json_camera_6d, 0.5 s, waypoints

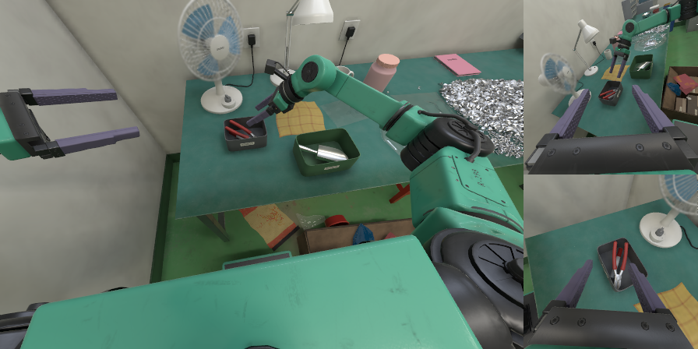R -22 -197 574, -65 16 74, 34 -82 47, 68. L -253 -108 309, 68 -36 63, 58 80 -17, 80. Camera 1334, 0 -50 -87
{"right": {"position": [-0.022, -0.197, 0.574], "rotation": [-0.677, -0.556, -0.482, 0.336, -0.816, 0.470], "gripper": 0.068}, "left": {"position": [-0.253, -0.108, 0.309], "rotation": [0.443, -0.484, -0.755, 0.581, 0.796, -0.169], "gripper": 0.080}}

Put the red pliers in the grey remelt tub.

{"right": {"position": [-0.014, -0.195, 0.566], "rotation": [-0.700, -0.548, -0.459, 0.330, -0.817, 0.472], "gripper": 0.068}, "left": {"position": [-0.253, -0.109, 0.309], "rotation": [0.445, -0.484, -0.753, 0.582, 0.796, -0.168], "gripper": 0.080}}
